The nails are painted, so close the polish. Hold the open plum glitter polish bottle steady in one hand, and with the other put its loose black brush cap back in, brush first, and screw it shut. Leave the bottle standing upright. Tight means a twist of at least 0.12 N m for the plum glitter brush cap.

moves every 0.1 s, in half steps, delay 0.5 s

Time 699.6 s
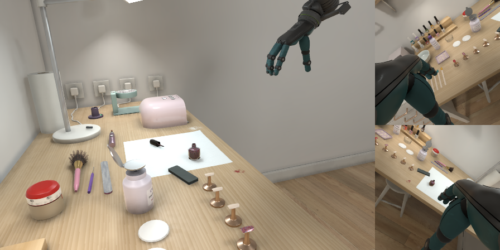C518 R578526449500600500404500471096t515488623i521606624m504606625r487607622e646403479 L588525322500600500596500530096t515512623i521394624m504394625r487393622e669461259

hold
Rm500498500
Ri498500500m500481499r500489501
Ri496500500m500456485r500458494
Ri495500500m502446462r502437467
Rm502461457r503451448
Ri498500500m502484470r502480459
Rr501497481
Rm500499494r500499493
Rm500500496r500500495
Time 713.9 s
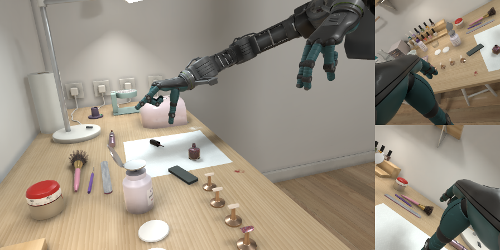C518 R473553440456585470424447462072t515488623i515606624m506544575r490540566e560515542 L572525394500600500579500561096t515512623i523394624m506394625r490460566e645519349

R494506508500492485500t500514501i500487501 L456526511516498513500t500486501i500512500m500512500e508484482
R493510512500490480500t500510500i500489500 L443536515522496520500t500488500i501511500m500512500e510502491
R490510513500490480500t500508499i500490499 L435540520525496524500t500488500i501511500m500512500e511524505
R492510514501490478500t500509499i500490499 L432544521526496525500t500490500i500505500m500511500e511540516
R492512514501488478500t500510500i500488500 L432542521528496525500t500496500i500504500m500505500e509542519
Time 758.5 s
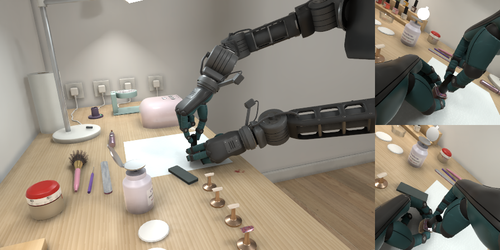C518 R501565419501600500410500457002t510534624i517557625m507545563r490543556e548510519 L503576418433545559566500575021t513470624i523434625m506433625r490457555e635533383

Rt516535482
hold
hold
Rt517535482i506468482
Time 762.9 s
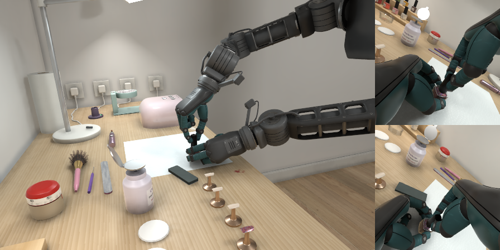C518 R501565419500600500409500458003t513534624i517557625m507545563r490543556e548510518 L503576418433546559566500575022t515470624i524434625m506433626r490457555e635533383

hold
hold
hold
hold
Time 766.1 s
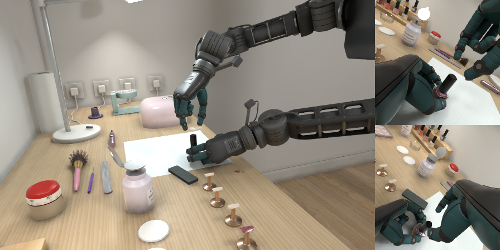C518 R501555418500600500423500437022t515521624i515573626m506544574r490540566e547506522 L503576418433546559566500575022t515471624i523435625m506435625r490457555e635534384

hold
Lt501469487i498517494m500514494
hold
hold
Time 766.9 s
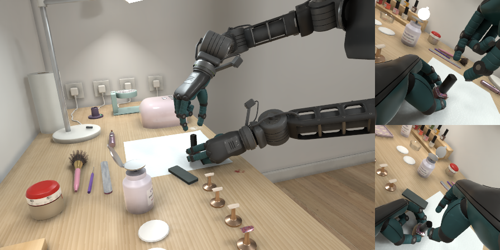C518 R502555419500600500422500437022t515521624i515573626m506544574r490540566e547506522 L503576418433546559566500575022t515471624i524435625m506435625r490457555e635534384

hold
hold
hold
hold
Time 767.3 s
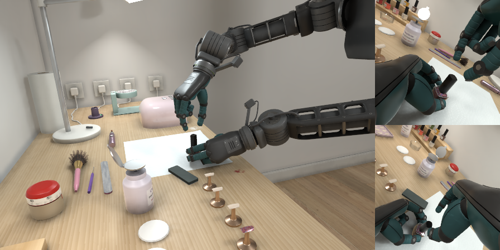C518 R502555419500600500422500437022t515521624i515573626m506544574r490540566e547506522 L503576418433546559566500575021t514471624i524435625m506434625r490457555e635534384

hold
hold
hold
hold
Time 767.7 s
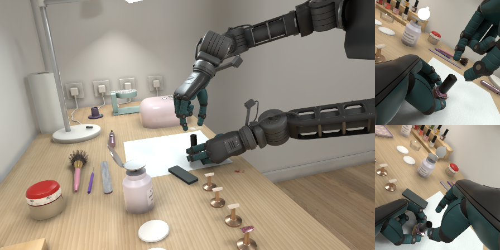C518 R501555419500600500422500437022t515521624i515573626m506544574r490540566e547506522 L503576418433546559566500575021t514471624i524435625m506434625r490457555e635534383

hold
hold
hold
hold
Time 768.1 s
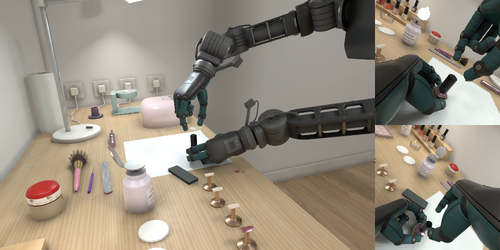C518 R501555419500600500422500437022t515521624i515573626m506544574r490540566e547506522 L503576418433546559566500575021t514471624i524435625m506434625r490457555e635534383

hold
hold
hold
hold
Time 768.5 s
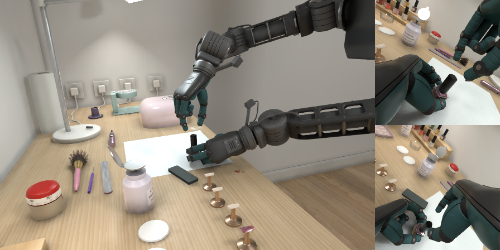C518 R501555419500600500422500437022t515521624i515573626m506544574r490540566e547506522 L503576418433546559566500575021t514471624i524435625m506434625r490457555e635534383

hold
hold
hold
R500508500500490500500t500504501i500496500
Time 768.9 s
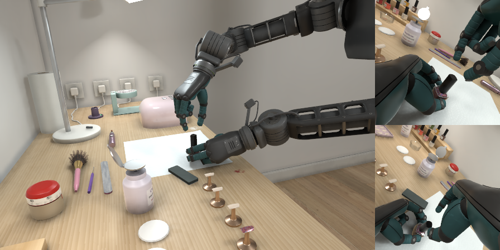C518 R501555419500600500422500437022t515521624i515573626m506544574r490540566e547506522 L503576418433546559566500575021t514471624i524435625m506434625r490457555e635534383

R500516500501480498500 Lt503470488
R499526502501472498500t500503500i500494499
R499532502498470499500i500498500
R502534501498476499500
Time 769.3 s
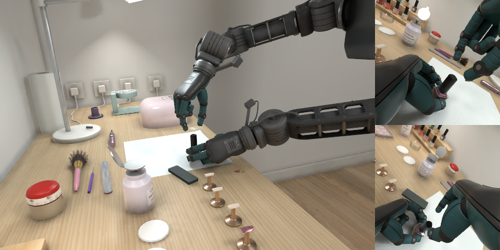C518 R501555419500600500422500437022t515521624i515573626m506544574r490540566e547506522 L503576418433546559566500575021t514471624i524435625m506434625r490457555e635534383

R502532501500488500500
R503524499500496500500
R500518500
R500510500
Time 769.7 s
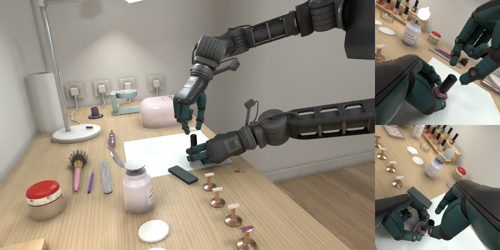C518 R501559419500600501433501426016t515525625i515568625m506544574r490540566e548506522 L503576418433546559566500575022t515471624i524435625m506434625r490457555e635534383

hold
hold
hold
hold
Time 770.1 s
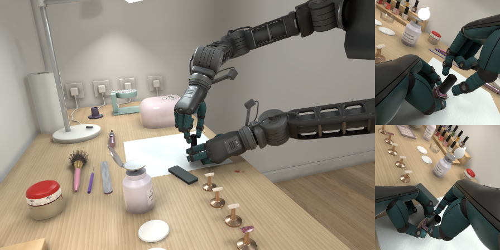C518 R502564419501600500439500421016t515525624i515568626m506544575r490540566e548508523 L503576418433546559566500575022t515471624i524435625m506434625r490457555e635534383

hold
hold
hold
hold
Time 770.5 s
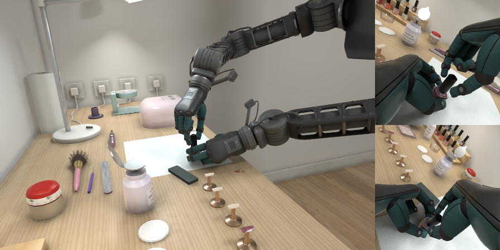C518 R502565419500600500439500421016t515525624i515568626m506544575r490540566e548508523 L503576418433546559566500575022t515471624i524435625m506434625r490457555e635534383

hold
hold
hold
hold
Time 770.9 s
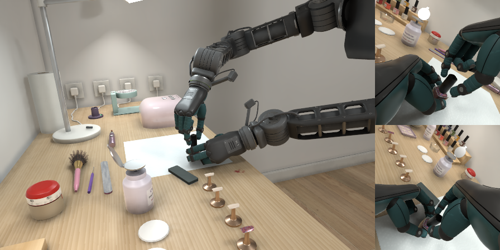C518 R502565419500600500439500421016t515525624i515568626m506544575r490540566e548508523 L503576418433546559566500575022t515471624i524435625m506434625r490457555e635534383

hold
R499500502t500504500i500494500
R499498502
Rt500504500i500493499
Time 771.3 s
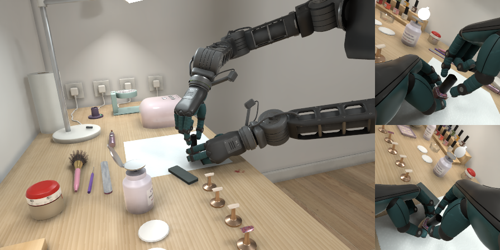C518 R502565419500600500439500421016t515525624i515568626m506544575r490540566e548508523 L503576418433546559566500575022t515471624i524435625m506434625r490457555e635534383

Rt500504500i501493499
Rt500504500
Rt500504500i500501500
Rt500501500i500499500
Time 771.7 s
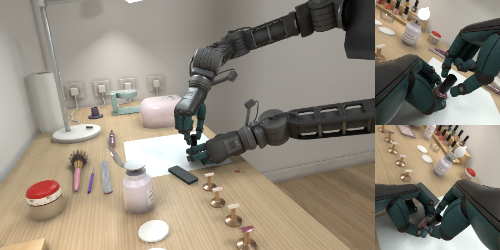C518 R501565419500600500439500421012t515527624i516565626m506544575r490540566e548508523 L503576418433546559566500575022t515471624i524435625m506434625r490457555e635534383

Rt501513496i502485495m500500498r500500499
Rt503525490i505472488m500500497r500500497
Rt504534484i507466481m500500497
Rt504533484m500500497r500500497
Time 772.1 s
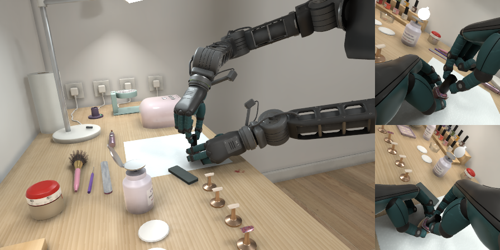C518 R501565419500600500439500421006t515531624i516560626m506544575r490540566e548508523 L503576418433546559566500575022t515471624i524435625m506434625r490457555e635534383

Rt504534484i507466481m500500497r500500497
Rm500500497
Rm500500497r500500497
hold
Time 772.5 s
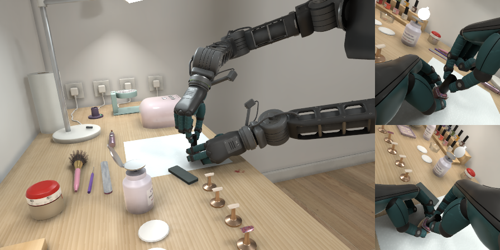C518 R501565419500600500439500421003t515533624i516558625m506544572r490540564e548508523 L503576418433546559566500575022t515471624i524435625m506434625r490457555e635534384

Rm500500497r500501497
hold
R501500503500504500500m500500497r500501498
R501500503500522500500
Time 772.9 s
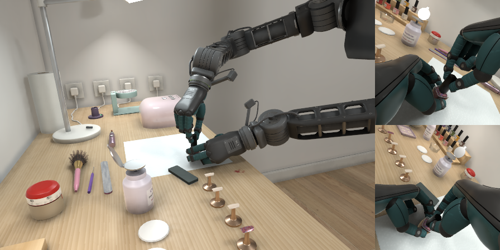C518 R501565419500600500439500421002t515534624i516558625m506544569r490540560e548508523 L503576418433546559566500575022t515471624i524435625m506434625r490457555e635534383

R500500500500542500500m500501498r500501499e498502490
R501500498500544500500
R500500500500538500500
R499500502500532500500 Li497516494m499513495
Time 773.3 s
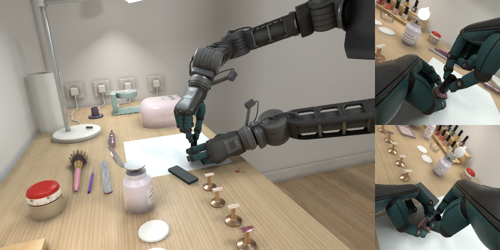C518 R501565419500600500439500421002t515534624i516558625m506544566r490541557e548508523 L503576418433546559566500575022t515471624i524435625m506434625r490457555e635534383

R500500500502530501500t509534484m500500499r500501500
R502500501502528501500
R502498501500528500500
R501498503500530500500t512534484i506468482 Lt503469487i498517494m500514494
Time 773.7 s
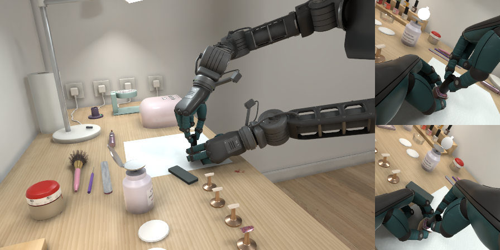C518 R501565419501600500421500439002t512534624i516558625m506545563r490542556e548509522 L503576418433546559566500575022t515471624i524435625m506434625r490457555e635533384

R499498502500530500500
R500498500500530500500
R500498500502530501500t515534483
R500498500502530501500e495500476
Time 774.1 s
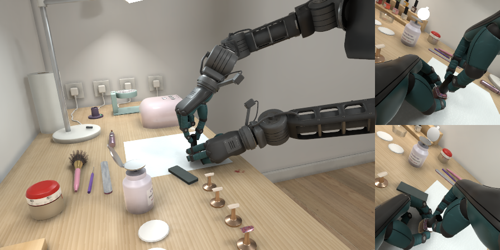C518 R502565419500600500410500457002t510534624i517557625m506545563r490543556e548510519 L503576418433546559566500575022t514471624i523435625m506434625r490457555e635533384

R500498500500530500500t518534483i506469483
R499498502500530500500
R502498501500528500500 Lt505468487m498516494
R502498501502518501500t520536482i505471484
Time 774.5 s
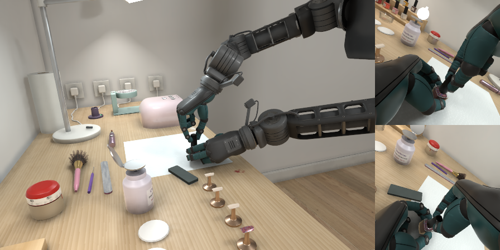C518 R502565419501600499403501477002t507534623i517556625m506545562r490543556e548512515 L503576418433545559566500575021t514471624i523435625m507434625r490457555e635533384

hold
Rt522536482 Lt507469487m499517493
hold
hold
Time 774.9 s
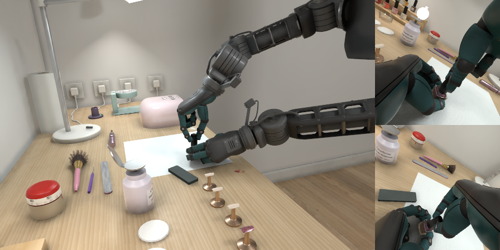C518 R501565419500600499400500497002t506533623i517555624m506545562r490543556e547513511 L503576419434545559566500575021t513471624i523435625m507433626r490457555e635533383

Rt523536481i505471484
hold
hold
hold
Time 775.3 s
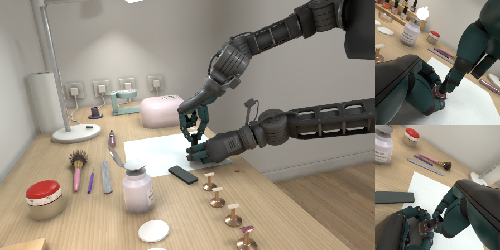C518 R502565419500600500400500502001t506534623i518555625m506545562r490543556e547514509 L503576419434545559566500575021t513470624i523435625m506433626r490457555e635533383

hold
hold
hold
hold
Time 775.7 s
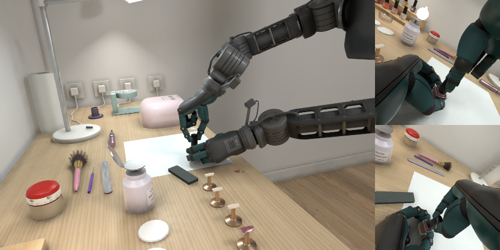C518 R502565419500600500400500502001t507534623i517555625m506545562r490543556e547514509 L503576418434545559567500575021t513470624i523435625m506433626r490457555e635533383

hold
hold
hold
hold
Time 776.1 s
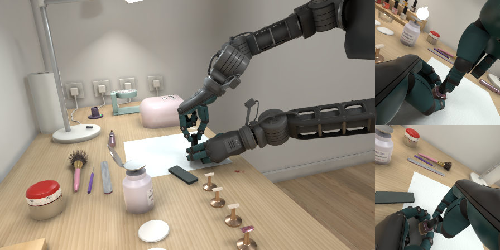C518 R502565419500600500400500502001t507534623i517555625m506545562r490543556e547514509 L503576418434545559567500575021t513470624i523435625m506433626r490457555e635533383

Rt516525491i503480491 Lt508469488m499517492
Rt504506499i500495498
Rt500499500i500501500
Rt502497500i501503500
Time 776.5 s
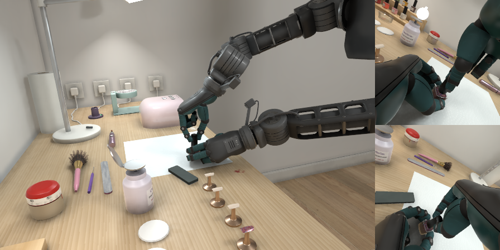C518 R502565419500600500400500502001t507534623i517555625m506545562r490543556e547514509 L503576418434545559567500575021t513470624i523435625m506433626r490457555e635533383

Rt503493500i500506500m500500501r500499501 Lt506468487i498516494m500515494
Rt506486500i499515500m500499505r500498505 Lt505466486
Rt506490501i498517500m500497506r500499505
Rt505496501i498510500m500498508r500499505
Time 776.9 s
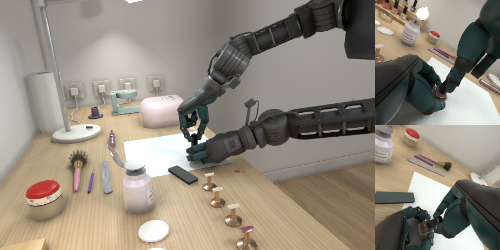C518 R502565419500600500400500502003t505533623i516556625m506545562r490543556e547514509 L503576418434545559567500575022t514471624i523435625m506434625r490457555e635533383

Rt503500501i499501500m500500506r500499505
Rt502501500m500501505r500499504
R500498500500498500500i500498500r500499503
R500488500500490500500 Lt503467486m499513495
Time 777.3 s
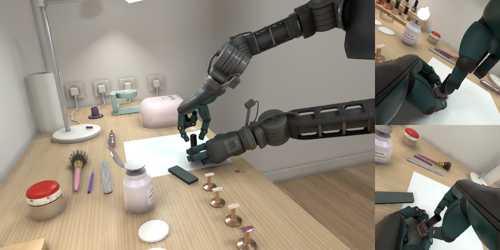C518 R502565419500600500400500503019t510522624i516568625m506544566r490542559e547514509 L503576418433546559566500575022t516472624i523435625m506435625r490457555e635534384

R500476500501482498500
R500466500501474498500
R503462499498472499500
R502466501498474499500 Lt502466486i498517494m500514494
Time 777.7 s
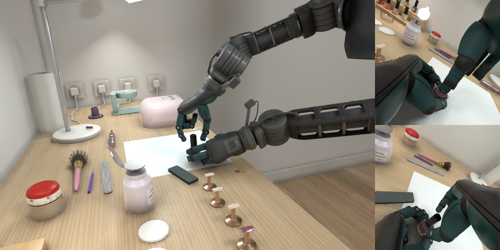C518 R502565419500600500400500502022t514521624i515573625m507543573r490540565e547514509 L503576418433546559566500575022t516472624i523435625m506435625r490457555e635534384

R502474501500480500500
R500486500500488500500
hold
Lt502467486i499517494
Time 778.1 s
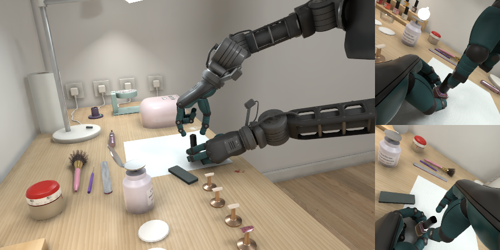C518 R502560419501600501401501488022t514521624i515573625m507544574r490540566e547512511 L503576418433546559566500575021t516471624i523435625m506435625r490457555e635534384

hold
R500500500
hold
Lt502468487i498516495m499513495
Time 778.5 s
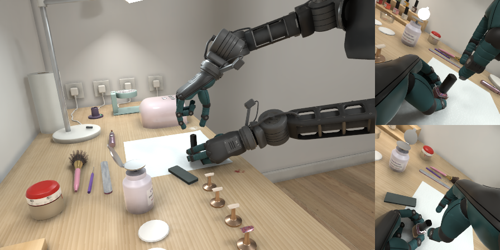C518 R502555419500600500403500476022t514521624i515573625m507544574r490540566e547509515 L503576418433546559566500575021t516471624i522435625m506435625r490457555e635534383

hold
hold
Lt502470488i498515495
hold
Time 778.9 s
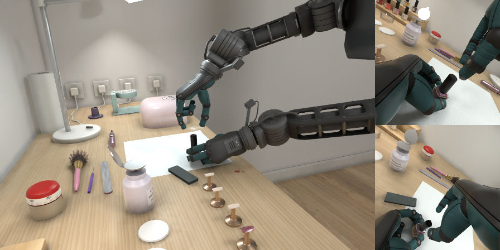C518 R502555419501600500403501476022t514521624i515573625m507544574r490540566e547509515 L503576418433546559566500575021t515471624i523435625m506435625r490457555e635534384

hold
Lt502471489m500512495
hold
Lt501471489i498514495
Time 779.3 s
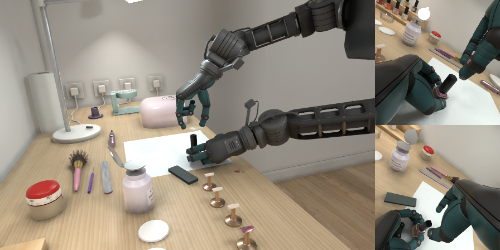C518 R502555419501600500403501476022t514521624i515573625m507544574r490540566e547509515 L503576418433546559566500575022t515471624i524435625m506435625r490457555e635534384

Lt501472489
hold
hold
Lt502469488i498515495m499513495
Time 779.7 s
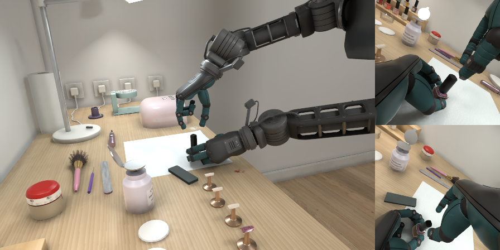C518 R502555419501600500403501476022t514521624i515573625m507544574r490540566e547509515 L503576418433546559566500575022t515471624i524435625m507435625r490457555e635534383

hold
hold
hold
hold
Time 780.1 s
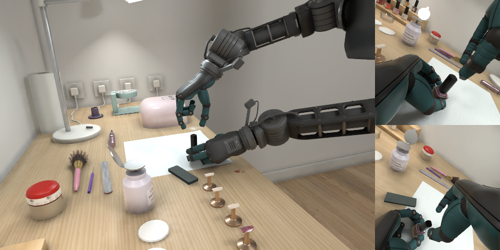C518 R502555419501600500403501476022t514521624i515573625m507544574r490540566e547509515 L503576418433546559566499575022t515471624i523435625m507434625r490457555e635534383

hold
hold
hold
hold
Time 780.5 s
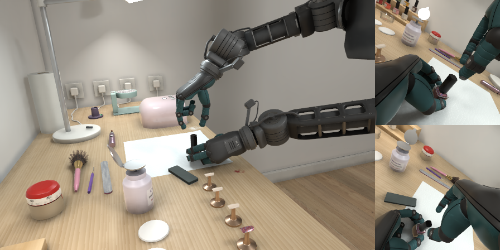C518 R502555419501600500403501476022t514521624i515573625m507544574r490540566e547509515 L503576418433546559566499575022t515471624i524435625m507434625r490457555e635534383

R507494505 Lt501475491i498512496m499511496
R514488508 Lt500490498i499505499m500504499
R523478517 Lt500501500i500499500m500499500
R532472521 Lt500503500i500497500m500497500
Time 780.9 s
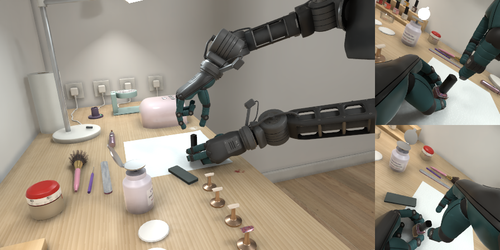C518 R502555419501600500403501476022t514521624i515573625m507544574r490540566e547509515 L503576418433546559566499575022t515471624i524435625m507434625r490457555e635534383

R535466524 Lt500504500i500495500m500495500
R536468522 Lt500515500i500484500m500485500r500502504
R528472516e500482520 L503496497t500515500i500487500r500501505e499494487
R519482512 L508494492t500510500i500492500r500501506e500492474
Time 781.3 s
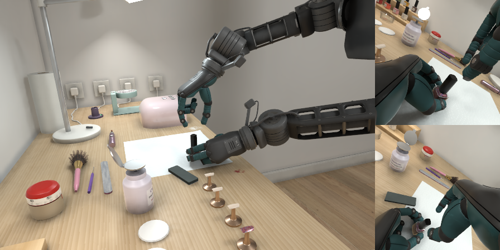C518 R503553420500600500403500476022t514521624i515573625m507544574r490540566e547509516 L503576418433546559566499575023t515472624i523434625m507434625r490457555e635534383

R508490506 L515490485t500503500r500501506e507492459
L521488481m499500500r500501505
L529482473
L533474469r500501502
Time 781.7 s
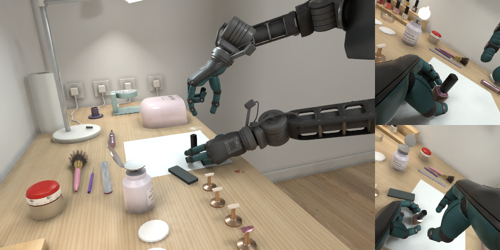C518 R511547425500600500403500476022t514521624i515573625m507544574r490540566e547506522 L503577418433546559566499575045t515483625i523423625m507423626r490458557e635534384

L539468467
L539468467
L532474472
L521482483
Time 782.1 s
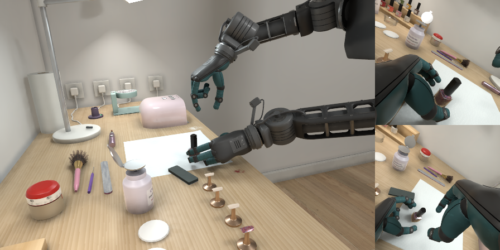C518 R512545426500600500403500476022t514521624i515573625m507544574r490540566e547504523 L506574415433546558566500576055t515489624i523419625m506418625r490459565e636532376

L509490493
R499500502
hold
L500500500
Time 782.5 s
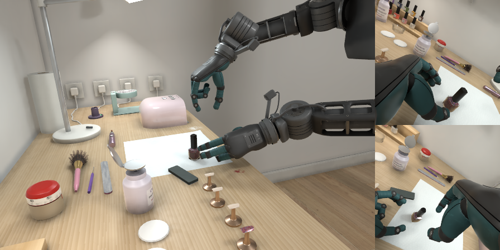C518 R512545426501600500403501476022t514521624i515573625m507544574r490540566e547504523 L514568408433546558565500576055t515489624i523419625m506418625r490460566e643533364

hold
hold
hold
hold
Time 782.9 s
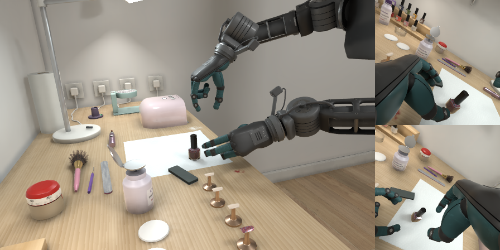C518 R512545426501600500403501476022t514521624i515573625m507544574r490540566e547504523 L516566406433546559566500575055t515489624i523419625m506418625r490460566e646532360

hold
hold
hold
hold
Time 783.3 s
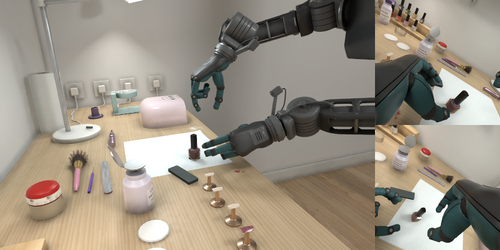C518 R512545426501600500403501476022t514521624i515573625m507544574r490540566e547504523 L516566406433546559566500575055t515489624i523419625m506418625r490460566e646532360

hold
hold
hold
hold
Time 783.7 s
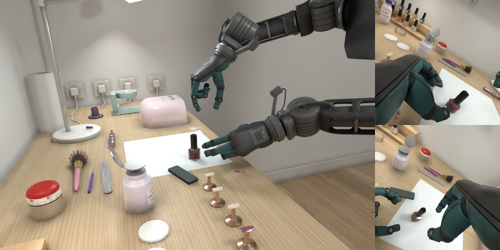C518 R512545426501600500403501476022t514521624i515573625m507544574r490540566e547504523 L516566406433546559566500575055t515489624i523419625m506418625r490460566e646532360

hold
hold
hold
hold
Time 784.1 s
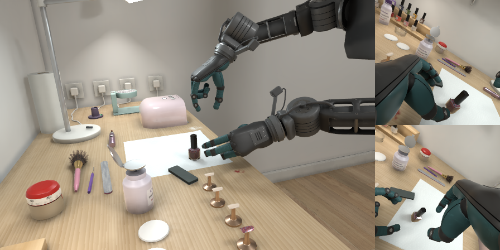C518 R512545426501600500403501476022t514521624i515573625m507544574r490540566e547504523 L516566406433546559566500575055t515489624i523419625m506418625r490460566e646532360

hold
hold
hold
hold
